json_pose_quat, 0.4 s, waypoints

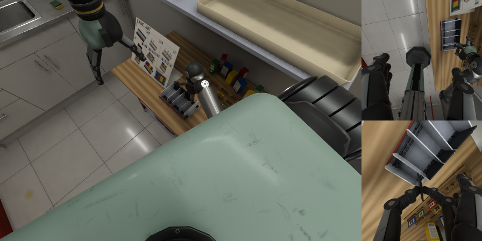R 470 -329 148, 12 -11 -99, 83 -53 16, 0, tips 0 -10 144, 23 78 145, 0 6 145, -23 78 145. L 484 -39 503, 0 0 -100, 0 -100 0, 126, tips 0 76 145, 23 -74 147, 0 -74 147, -23 -74 147. Base. Head -31 66. Camera 106 -32 820, 35 -21 -91, -52 -86 0
{"right": {"position": [0.470, -0.329, 0.148], "rotation": [0.075, 0.875, 0.477, 0.025], "gripper": 0.000, "thumb": [0.000, -0.010, 0.144], "index": [0.023, 0.078, 0.145], "middle": [0.000, 0.006, 0.145], "ring": [-0.023, 0.078, 0.145]}, "left": {"position": [0.484, -0.039, 0.503], "rotation": [0.001, -1.000, 0.000, 0.001], "gripper": 0.126, "thumb": [0.000, 0.076, 0.145], "index": [0.023, -0.074, 0.147], "middle": [0.000, -0.074, 0.147], "ring": [-0.023, -0.074, 0.147]}, "base": [0.000, 0.000, 0.000], "head": [-0.543, 1.151]}

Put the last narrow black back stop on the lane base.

{"right": {"position": [0.465, -0.344, 0.142], "rotation": [0.059, 0.909, 0.411, 0.032], "thumb": [0.000, 0.000, 0.139], "middle": [0.000, -0.005, 0.140]}}
